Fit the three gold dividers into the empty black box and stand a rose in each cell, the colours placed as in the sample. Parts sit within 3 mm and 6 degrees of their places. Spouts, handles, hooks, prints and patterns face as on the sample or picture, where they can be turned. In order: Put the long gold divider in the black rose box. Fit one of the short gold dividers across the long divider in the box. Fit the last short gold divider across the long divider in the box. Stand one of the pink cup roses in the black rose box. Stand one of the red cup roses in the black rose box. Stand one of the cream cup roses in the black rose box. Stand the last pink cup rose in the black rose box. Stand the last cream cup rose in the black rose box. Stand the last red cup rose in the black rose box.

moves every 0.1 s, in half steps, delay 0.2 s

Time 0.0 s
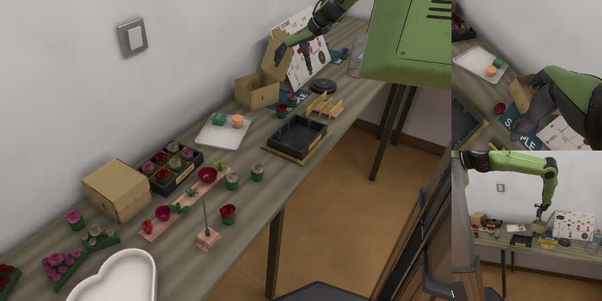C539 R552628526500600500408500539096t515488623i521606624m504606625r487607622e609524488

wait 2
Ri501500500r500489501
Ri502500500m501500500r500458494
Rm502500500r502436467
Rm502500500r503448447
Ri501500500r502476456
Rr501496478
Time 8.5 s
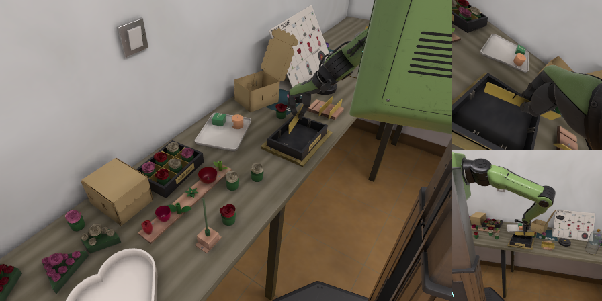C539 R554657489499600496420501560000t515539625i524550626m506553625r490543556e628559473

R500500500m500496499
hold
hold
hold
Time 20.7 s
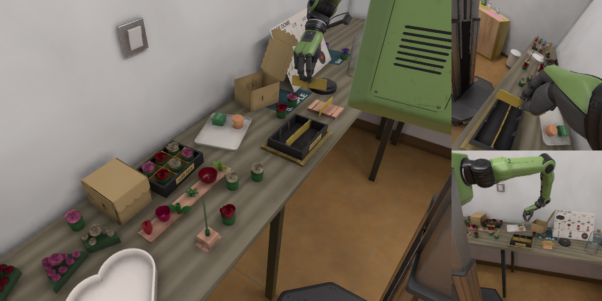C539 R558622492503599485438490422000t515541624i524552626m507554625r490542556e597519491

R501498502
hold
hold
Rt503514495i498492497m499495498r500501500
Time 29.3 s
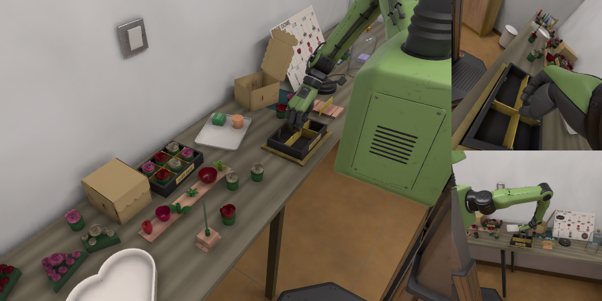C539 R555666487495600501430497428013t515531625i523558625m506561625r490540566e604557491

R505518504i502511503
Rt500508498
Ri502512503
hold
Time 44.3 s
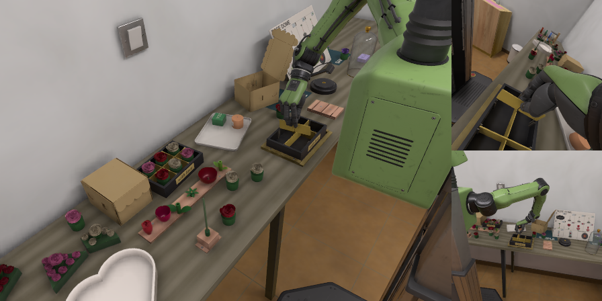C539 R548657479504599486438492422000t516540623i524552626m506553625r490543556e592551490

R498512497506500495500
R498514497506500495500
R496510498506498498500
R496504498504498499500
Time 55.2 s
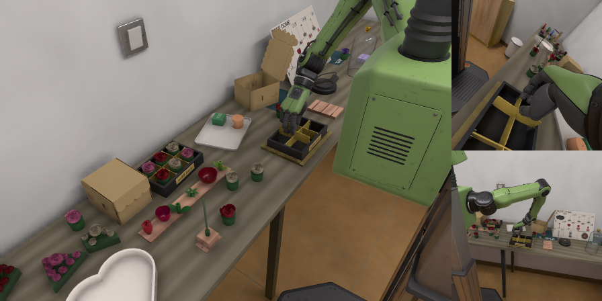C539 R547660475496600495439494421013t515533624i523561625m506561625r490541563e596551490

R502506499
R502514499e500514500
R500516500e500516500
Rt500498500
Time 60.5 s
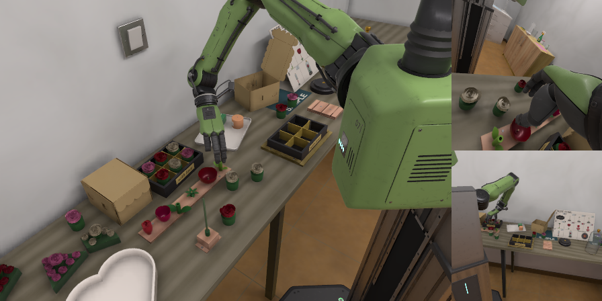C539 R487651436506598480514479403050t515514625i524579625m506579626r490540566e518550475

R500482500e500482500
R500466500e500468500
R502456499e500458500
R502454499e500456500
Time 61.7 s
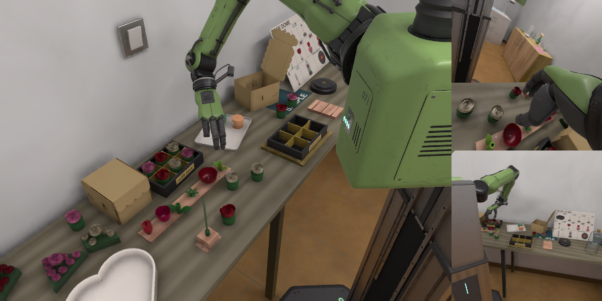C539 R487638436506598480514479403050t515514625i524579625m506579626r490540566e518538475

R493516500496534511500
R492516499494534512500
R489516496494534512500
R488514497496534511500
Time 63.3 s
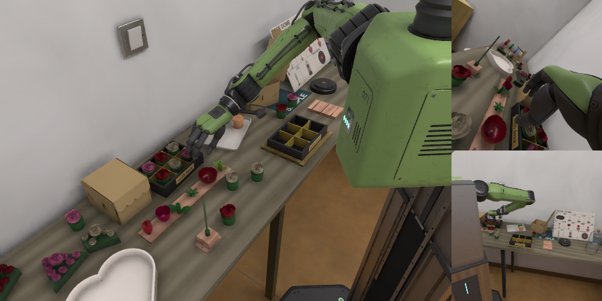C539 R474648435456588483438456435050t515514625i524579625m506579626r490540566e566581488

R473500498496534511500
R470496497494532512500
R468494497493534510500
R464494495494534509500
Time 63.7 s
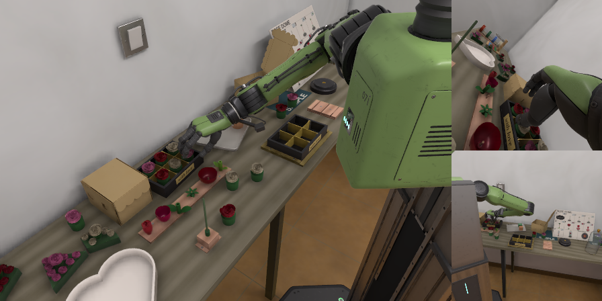C539 R468648435446584491427448455050t515514625i524579625m506579626r490540566e574599480

R457492492494534509500
R448488491493534508500
R435484486492534503500
R423482480493534500500
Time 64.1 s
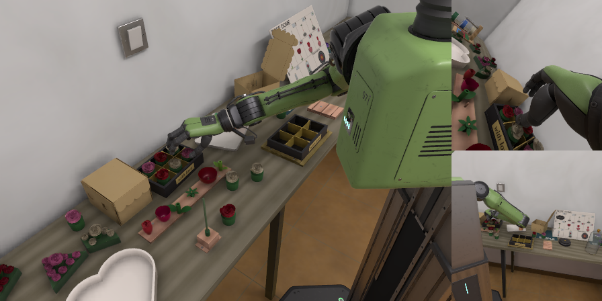C539 R459646434440580502422441478050t515514625i524579625m506579626r490540566e574621463

R411478471492528496500
R402476466490522490500
R403478463491516484500
R403482460491508482500
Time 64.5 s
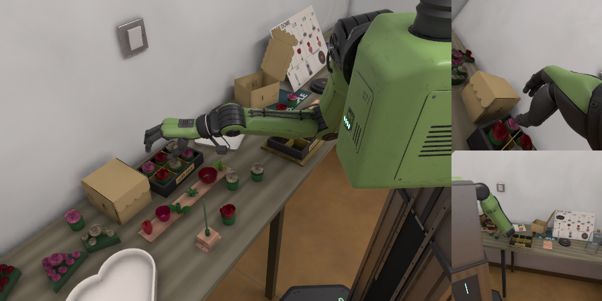C539 R442642429442581511419442500050t515514625i524579625m506579626r490540566e555639437

R406490458494502479500
R408498454494498475500
R409502448492496473500
R409504445492494473500
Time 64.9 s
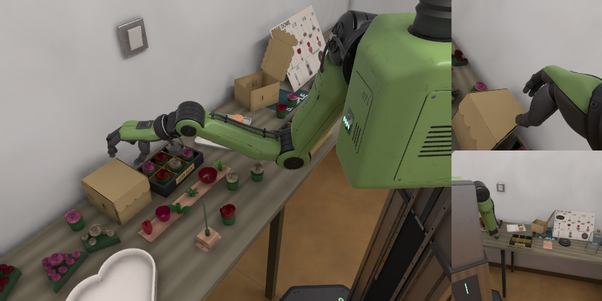C539 R421640420456589509411456507050t515514625i524579625m506579626r490540566e527637419

R415506443494492472500
R421508444496490471500
R432512446496490471500
R445514449497490472500
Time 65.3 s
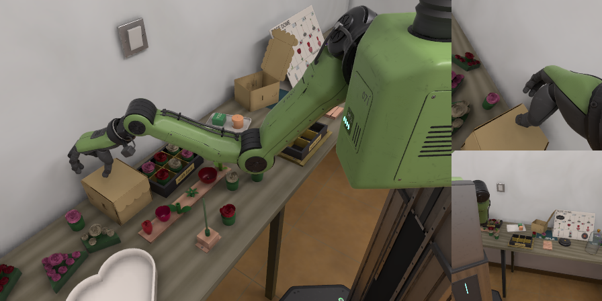C539 R402641408477597503403477504050t515514625i524579625m506579626r490540566e503623408

R457516455498492477500
R467514462500492480500
R483510478500496487500
R495502494
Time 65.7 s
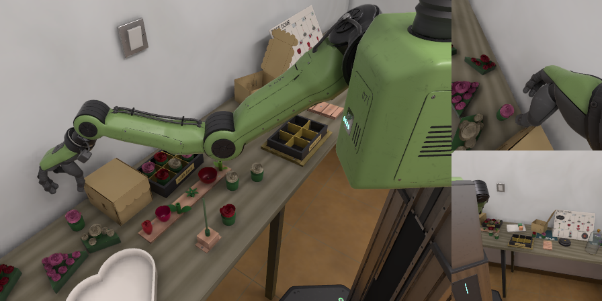C539 R391645397497600500400497497050t515514625i524579625m506579626r490540566e488605403

hold
hold
R500502500
R500512500500500500500e500510500
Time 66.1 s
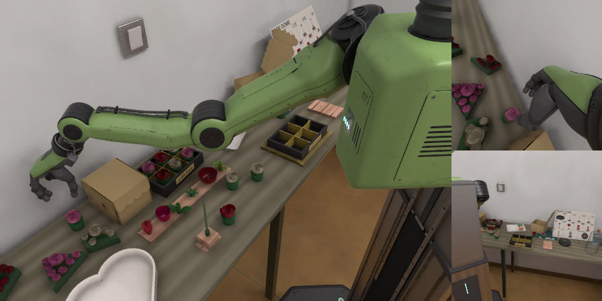C539 R390645395501600500400501496050t515514625i524579625m506579626r490540566e487603402

R500528500e500526500
R500542500e500540500
R500546500e500544500
R500542500e500542500
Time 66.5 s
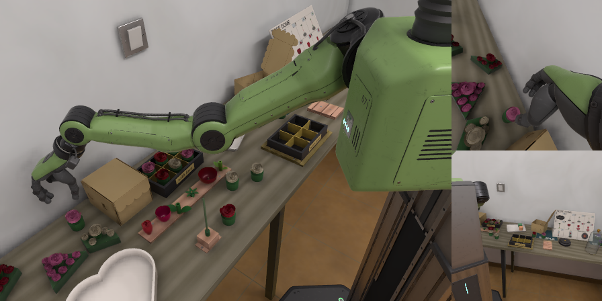C539 R390650395501600500400500496050t515514625i524579625m506579626r490540566e487608402

R500532500e500538500
R500514500
R500502500
hold
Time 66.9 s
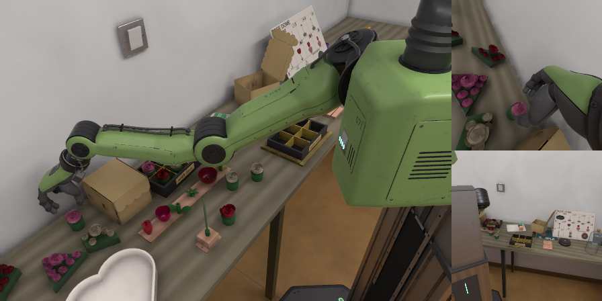C539 R390658395501600500400501496050t515514625i524579625m506579626r490540566e487616402

hold
hold
R499520506
R499538508500502500500
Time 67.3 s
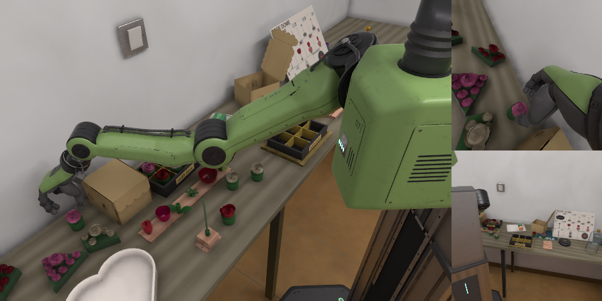C539 R390658395500600500400500496050t515514625i524579625m506579626r490540566e487615402

R499540508
R499534506
R500520503
hold
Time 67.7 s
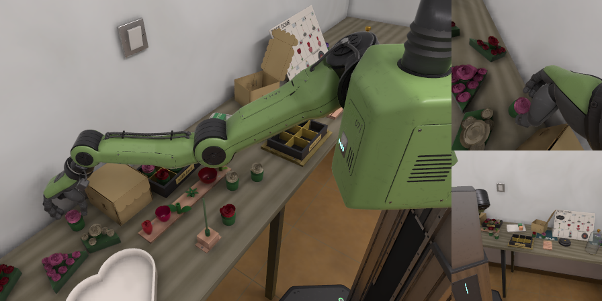C539 R390666397501600500400501497050t515514625i524579625m506579626r490540566e487616403

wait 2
Rt500506500i500495500m500495500
hold
Rt500506500i500495500m500495500
Rt500502500i500499500m500499500
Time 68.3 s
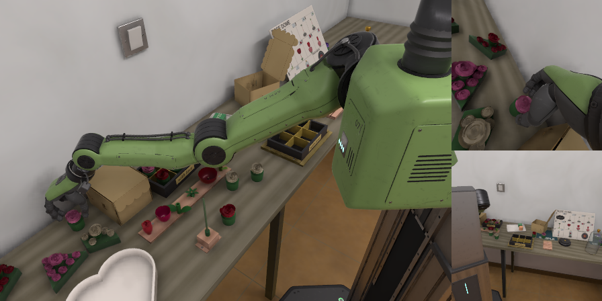C539 R390666397500600500400500497045t515517625i524577625m506577626r490540566e487616403

Rt500506499i500497500m500497499r500500498
Rt500502500i500499500m500498500r500499500
Rt500506499i500496499m500496499r500500498
Rt500505499r500500497
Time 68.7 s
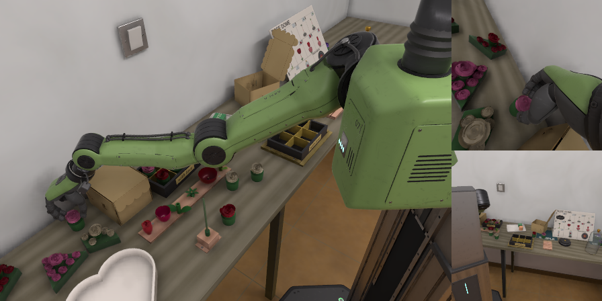C539 R390666397500600500400500497036t515522624i524573626m506573625r490540565e487616403

R501488502500502503500m500497499
R505464504498504504500t500502499i500498500r500500497
R510438507495508504500t500501500m500499500r500501498
R516418511495510504500t500500501i500499500r500501499
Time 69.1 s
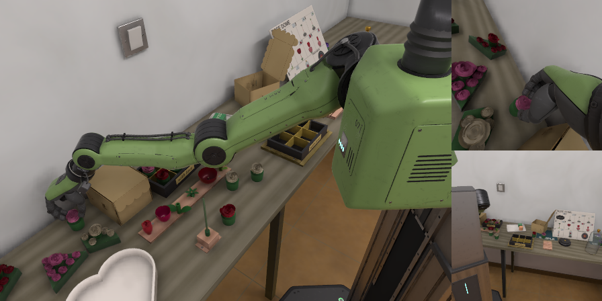C539 R390664397499600499400499498030t515525624i524571625m506570625r490540562e488618403

R524408515494512505500r500500501
R529404516494514505500r500500502
R538414527492516503500
R548430544496520501500i500499500r500500502
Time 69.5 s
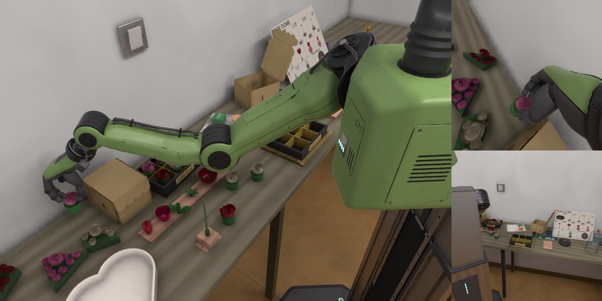C539 R394646399495600495400495506032t515524625i524570625m506570625r490541561e491621405

R557452560496522498500t500501499
R561474572499524496500
R563490581502526496500r500500501
R561498585504526495500
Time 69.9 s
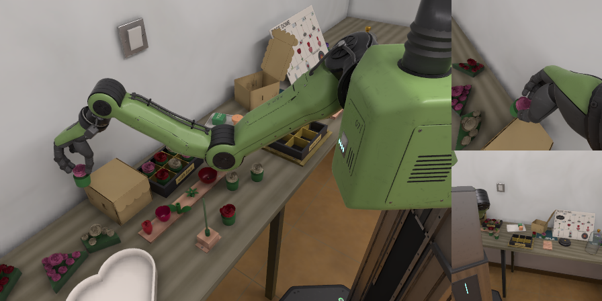C539 R405632410493599493402495522032t515524625i524570625m506570625r490541563e494626412

R561502585505526496500
R561504585505528496500
R561514582505530496500
R562526576505530496500
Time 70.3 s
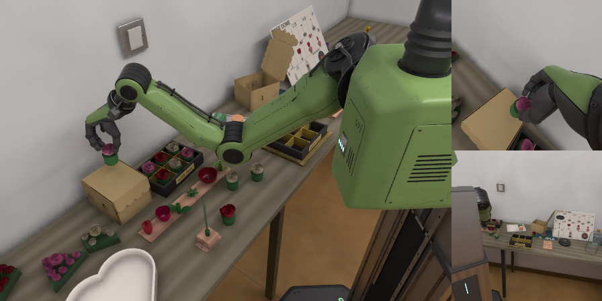C539 R419632428494600496409496541032t515523624i524570625m506570625r490541564e502631425

R561538569504528495500
R559544563504528495500r500500501
R552544553504524495500
R543536541504518495500
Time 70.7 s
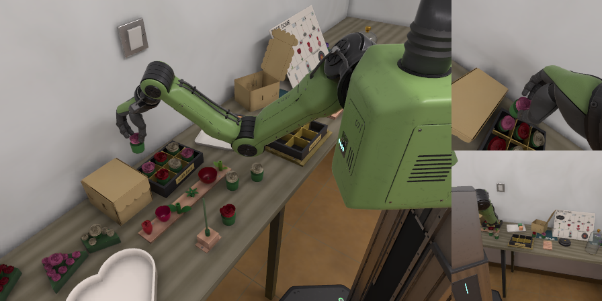C539 R432638444497600500420497560032t515523624i524570625m506570625r490541564e514636437

R529524526502512496500
R513510510
hold
hold
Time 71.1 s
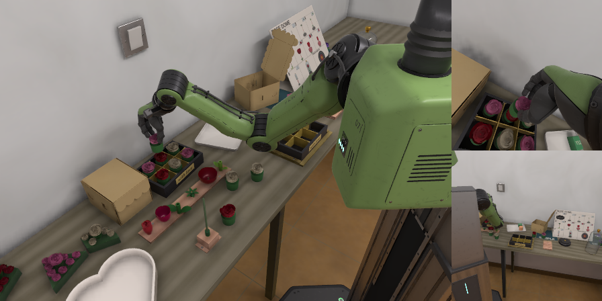C539 R440645452499600502428498569032t515523624i524570625m506570625r490541565e520638442

B497500497
B489500488
B477501475
R507496502 B465501462
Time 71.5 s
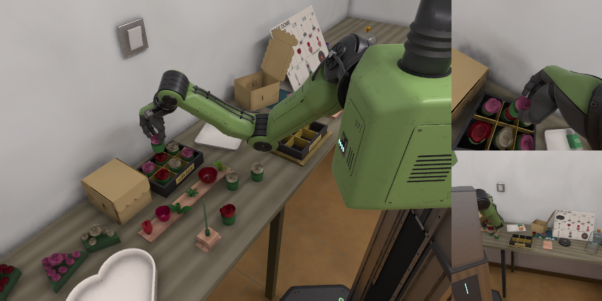C539 R441646452500600502428498569032t515523624i524570625m506570625r490541565e523638443

R510496503 B454502452
B446503444
B441503437
R503498498501500502500 B438504435
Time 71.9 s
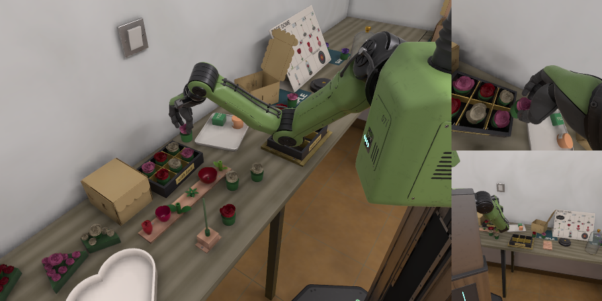C539 R471646469500600502437498578032t515523624i524570625m506570625r490541565e554638449

R502498499 B436504433
B438504435
B442503440
B449503447
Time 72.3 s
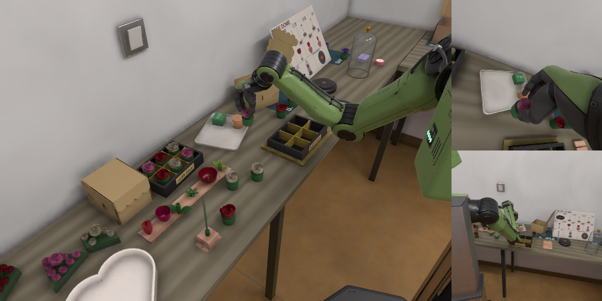C539 R522645486500600503454498589032t515523624i524570625m506570625r490541565e600638450

B457502455
B468501466
R496502501 B479501479
R493502500 B491501490
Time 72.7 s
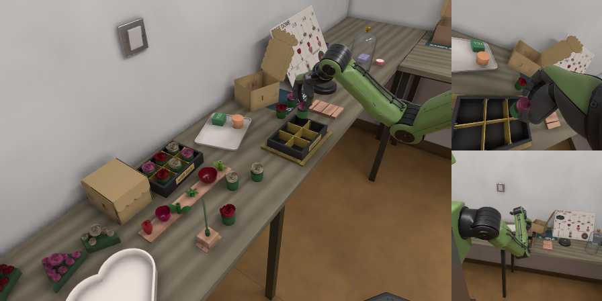C539 R564645492500600503469497595032t515523624i524570625m506570625r490541565e631638445

R493502500
hold
hold
hold
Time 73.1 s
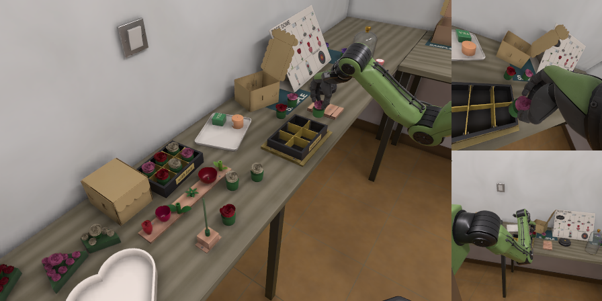C539 R570645492500600503471498596032t515523624i524570625m506570625r490541565e635638444

R499516496500498500500 B500500500
R492536496498496501500
R492548496497496500500
R496554498497496500500
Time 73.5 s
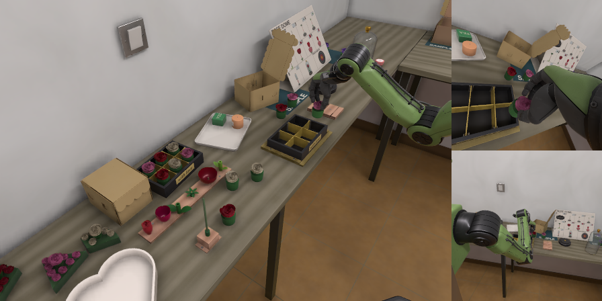C539 R570648492500600502470498595032t515523624i524570625m506570625r490541565e635639442

R500554497498496501500
R500550497
R499540498500498500500
R500530500500498500500
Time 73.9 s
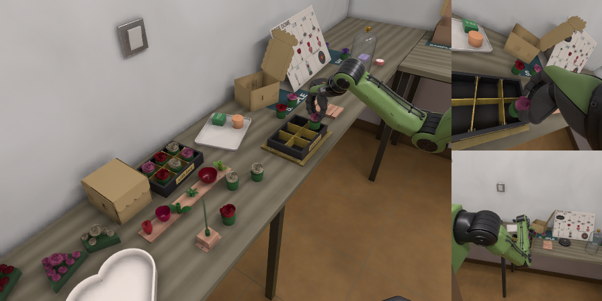C539 R569659491500600501468499595032t515523624i524570625m506570625r490541565e639643439

R500516500
hold
hold
Rt500501500
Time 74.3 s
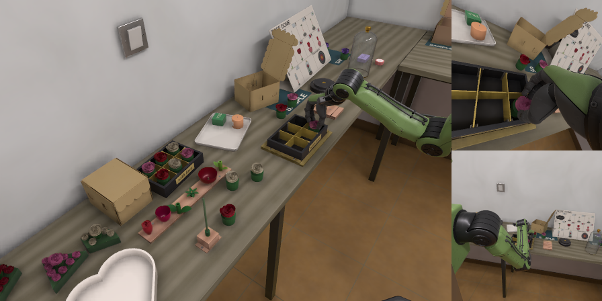C539 R569665491500600500467500594032t515523624i524570625m506570625r490541565e640644438

Rt500499500i500501500m500502500
Rt500494500i500506500m500506500
Rt500492500i500508500m500508500r500499501
Rt500493500i500507500m500507500
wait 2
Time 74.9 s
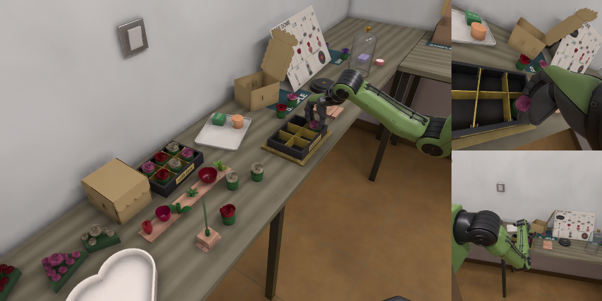C539 R569665491500600500467500594044t515517624i524577625m506577625r490540566e640644438

hold
R499496498500498500500
R499476496503496498500
R499454486505492496500
R496450458503484498500
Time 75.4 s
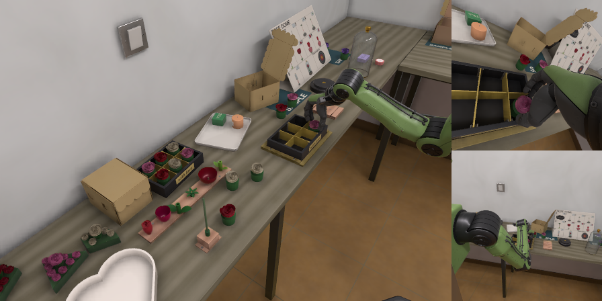C539 R569664491500600501466499594049t515515624i524579625m506579625r490540566e639643438

R493458430500478497500
R494468415499476498500
R494474412497476500500
R496482421497478500500
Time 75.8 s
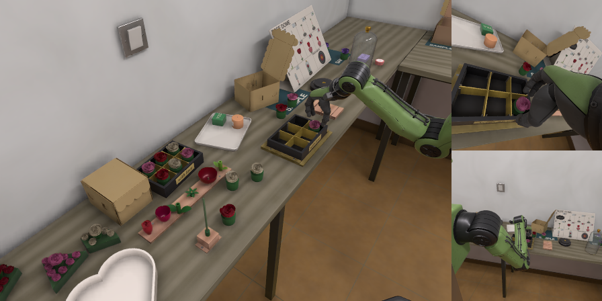C539 R568654480502600503454498589049t515515624i524579625m506579625r490540566e638645434

R498486437497482500500
R498492464497490500500
R498498487
hold
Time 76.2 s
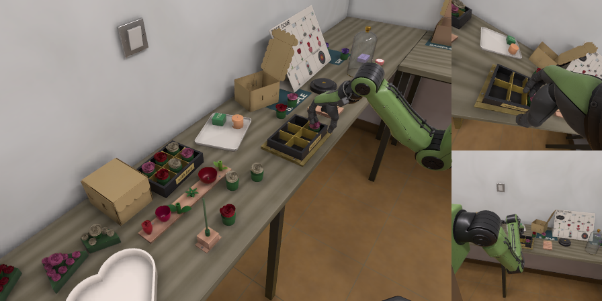C539 R568650465501600502441499581049t515515624i524579625m506579625r490540566e636649427

hold
hold
hold
hold
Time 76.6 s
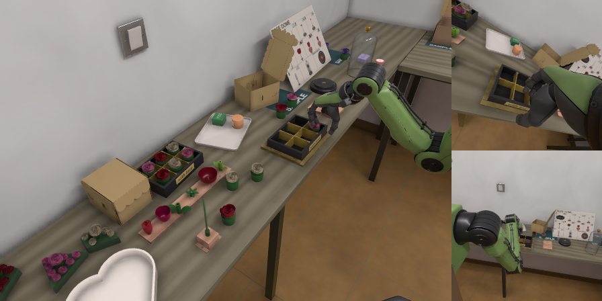C539 R567650464501600501441500580049t515515624i524579625m506579625r490540566e636649427

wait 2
B501500503
B505500513
R499500498 B511500527
B516501540
R494502499 B520501551
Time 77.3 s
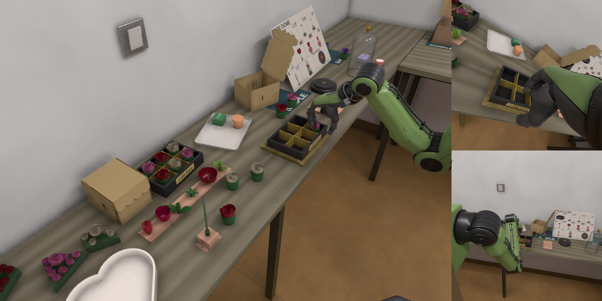C539 R564650463501600501438500579049t515515624i524579625m506579625r490540566e630649428

B524501560
R499500498500500500500 B527502566
B528502571
B529502572
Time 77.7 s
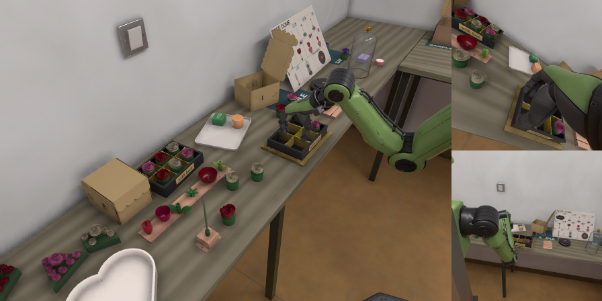C539 R536650451501600501426500567049t515515624i524579625m506579625r490540566e606649427

B528502570
B527502567
B524501560
B520501551
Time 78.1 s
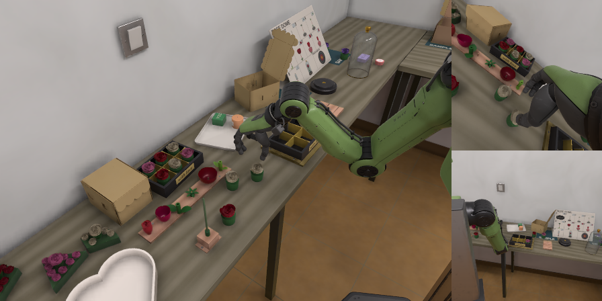C539 R504650429501600501413500549049t515515624i524579625m506579625r490540566e578649422

B516501541
R503498500 B511501528
B505500514
R504498502
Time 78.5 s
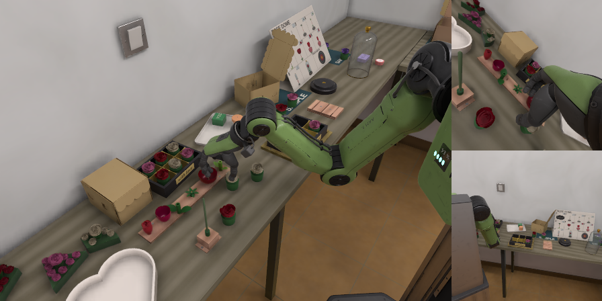C539 R486650411501600501407500536049t515515624i524579625m506579625r490540566e562649416

hold
hold
hold
hold
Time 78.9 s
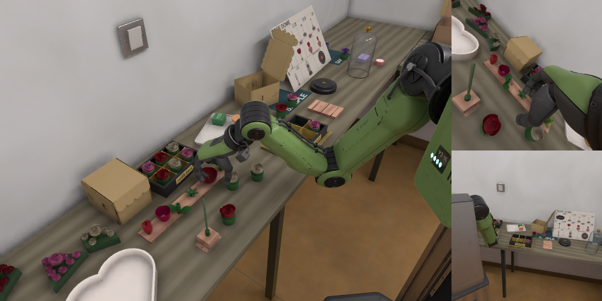C539 R485650410500600501406500535049t515515624i524579625m506579625r490540566e562649415

hold
hold
R517516480500490500500
R535532459498480501500
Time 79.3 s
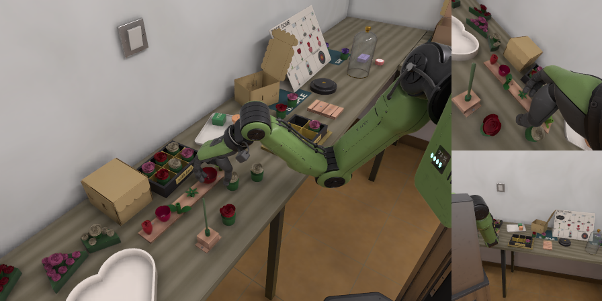C539 R485650409501600501406500535049t515515624i524579625m506579625r490540566e562649415

R540534453498478501500
R538530457498480501500
R524518475
R507506492500496500500
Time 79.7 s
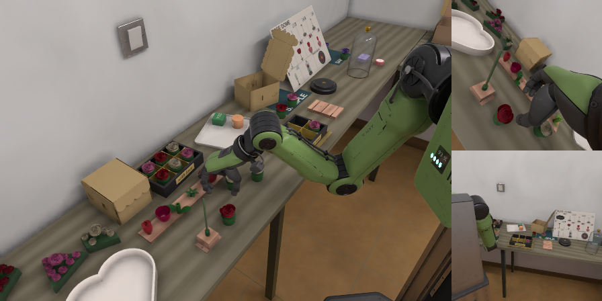C539 R492656401500600501403500522049t515515624i524579625m506579625r490540566e573654409

hold
hold
R498520494499498498500
R498538491499496498500
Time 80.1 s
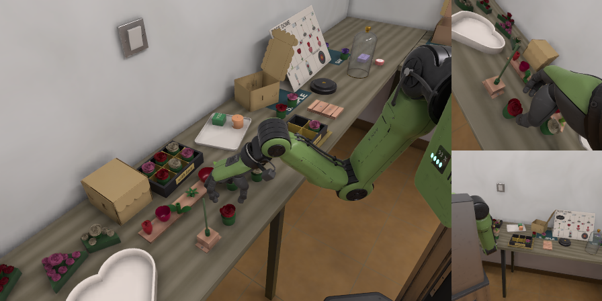C539 R493658399499600501402499519049t515515624i524579625m506579625r490540566e574654409

R498542494
R499536498
R500522500500500500500
hold
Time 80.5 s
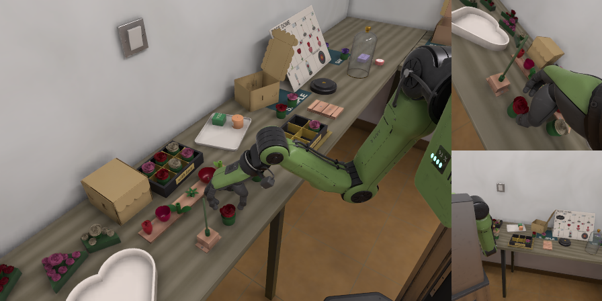C539 R493665398500600500401500517049t515515624i524579625m506579625r490540566e578655407

hold
Rt500505500i500496500m500497500
Rt500506500i500495500m500496500
Rm500496500
Rt500504500i500495500m500496500
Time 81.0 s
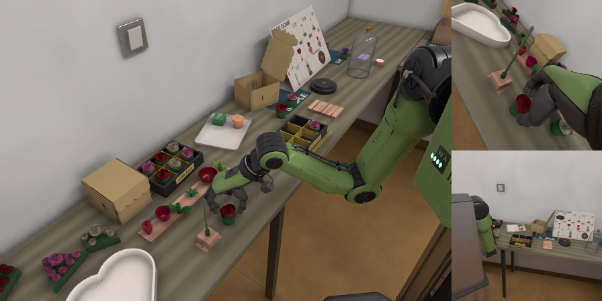C539 R493667398500600500401500517043t515518624i524576625m506577625r490540566e579655407

Rt500499500i500501500m500501500
Rt500504499i500498500m500498500r500501499
R500496500t500505499m500498500r500500497
R499480506498506501500
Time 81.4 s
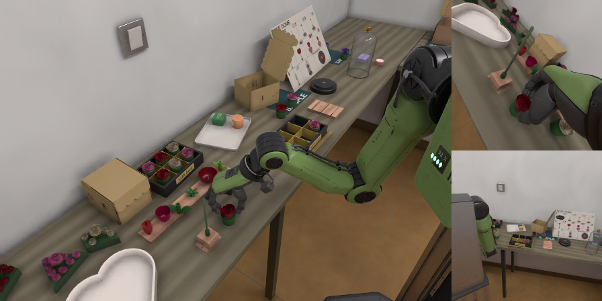C539 R493667398500600500401500517039t515520624i524574625m506575625r490540566e579655407

R496464515497514502500t500504500i500498500m500498500r500500497
R491452534498522501500i500498500m500498500r500500497
R488448551501526502500t500503500i500497500
R485448561503530500500t500504500m500497500r500501498
